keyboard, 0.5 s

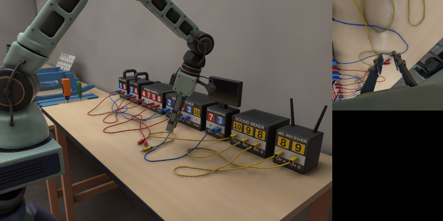R 23 313 851, -29 96 7, -25 0 -97, 34. Base. Camera 415, 0 30 95, 100 0 0

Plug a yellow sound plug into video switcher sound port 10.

> a63 s1 q44 j1
